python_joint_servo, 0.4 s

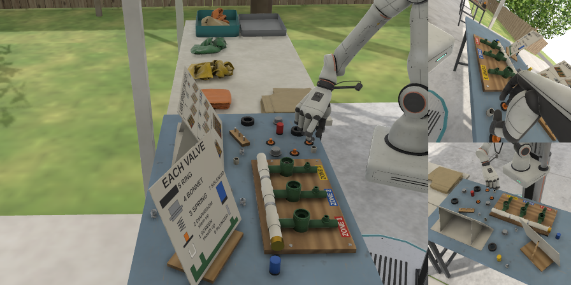R joints 23 6 141 36 63 -155, 389 22 906, 2 7 -100, 26 96 7, 16, tips 24 40 154, 25 93 156, 9 62 105, -14 57 94, -30 55 85. Torso joints 541. Base. Camera 192 1454 1723, 34 -79 -51, -92 -38 -1
arm.servo_j([0.397, 0.110, 2.452, 0.633, 1.106, -2.708])
arm.gripper.move(0.016)
arm.move_thumb(0.024, 0.040, 0.154)
arm.move_index(0.025, 0.093, 0.156)
arm.move_middle(0.009, 0.062, 0.105)
arm.move_ring(-0.014, 0.057, 0.094)
arm.move_little(-0.030, 0.055, 0.085)
torso.move(0.541)
base.move(0.000, 0.000, 0.000)

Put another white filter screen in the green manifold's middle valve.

arm.servo_j([0.393, 0.133, 2.454, 0.653, 1.076, -2.721])
arm.gripper.move(0.015)
arm.move_ring(-0.014, 0.057, 0.093)
arm.move_little(-0.030, 0.056, 0.084)
